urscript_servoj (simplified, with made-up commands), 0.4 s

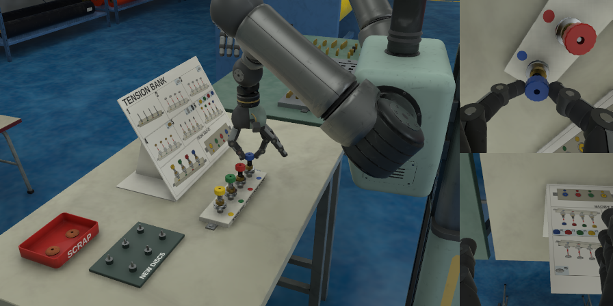R joints -26 146 27 84 -82 49 25, 528 -400 304, 0 0 -100, 0 100 0, 126, tips 0 -75 145, 23 74 147, 0 74 147, -23 74 147. L joints 126 -9 -115 101 -51 30 47, 403 -113 86, -3 -1 -100, 91 41 -3, 21, tips 0 21 145, 23 -91 138, 0 -18 146, -23 -90 139. Torso joints 672. Base. Camera 89 1028 701, 27 -84 -46, -95 -30 -1
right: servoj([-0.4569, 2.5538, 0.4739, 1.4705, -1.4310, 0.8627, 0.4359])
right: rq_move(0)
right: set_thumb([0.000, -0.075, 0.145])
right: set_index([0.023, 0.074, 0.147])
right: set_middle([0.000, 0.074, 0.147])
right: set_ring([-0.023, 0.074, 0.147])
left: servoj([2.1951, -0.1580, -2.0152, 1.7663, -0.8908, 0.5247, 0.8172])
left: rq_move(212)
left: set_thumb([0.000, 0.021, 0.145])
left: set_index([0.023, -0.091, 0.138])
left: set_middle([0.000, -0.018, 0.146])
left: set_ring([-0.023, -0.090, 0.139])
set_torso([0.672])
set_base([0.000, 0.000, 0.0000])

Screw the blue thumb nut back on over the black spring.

right: servoj([-0.4555, 2.5537, 0.4736, 1.4705, -1.4319, 0.8632, 0.4348])
left: servoj([2.3221, -0.2410, -2.1326, 1.7691, -0.6981, 0.6065, -0.0554])
left: rq_move(242)
left: set_thumb([0.000, 0.015, 0.144])
left: set_index([0.023, -0.088, 0.140])
left: set_middle([0.000, -0.013, 0.145])
left: set_ring([-0.023, -0.088, 0.140])
set_base([0.000, 0.000, -0.0003])
